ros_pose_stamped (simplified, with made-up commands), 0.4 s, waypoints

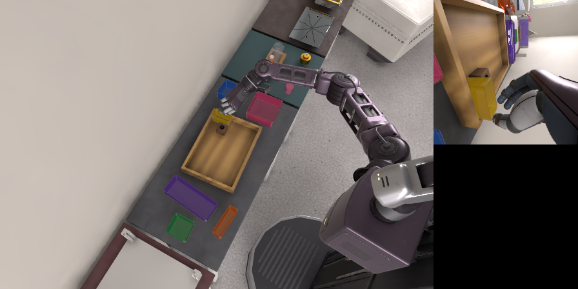R 594 -205 82, 63 27 -73, -27 96 12, 15, tips 13 26 104, 20 53 105, 5 53 105, -8 34 54, -18 33 49. Base. Camera 241 365 1143, 25 -37 -90, -83 -56 0
pose: {position: {x: 0.5942, y: -0.2046, z: 0.0820}, orientation: {x: -0.106, y: 0.924, z: 0.104, w: 0.352}}
gripper: {position: 0.0148}
thumb: {thumb_x: 0.0129, thumb_y: 0.0255, thumb_z: 0.1044}
index: {index_x: 0.0198, index_y: 0.0530, index_z: 0.1051}
middle: {middle_x: 0.0047, middle_y: 0.0529, middle_z: 0.1054}
ring: {ring_x: -0.0080, ring_y: 0.0340, ring_z: 0.0538}
little: {little_x: -0.0178, little_y: 0.0329, little_z: 0.0489}
base: {forward: 0.0000, left: 0.0000, turn_left: 0.000}

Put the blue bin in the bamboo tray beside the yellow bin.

pose: {position: {x: 0.5943, y: -0.2032, z: 0.0815}, orientation: {x: -0.107, y: 0.924, z: 0.104, w: 0.352}}
gripper: {position: 0.0152}
thumb: {thumb_x: 0.0129, thumb_y: 0.0251, thumb_z: 0.1041}
index: {index_x: 0.0202, index_y: 0.0532, index_z: 0.1050}
middle: {middle_x: 0.0047, middle_y: 0.0534, middle_z: 0.1053}
ring: {ring_x: -0.0080, ring_y: 0.0338, ring_z: 0.0554}
little: {little_x: -0.0175, little_y: 0.0329, little_z: 0.0491}
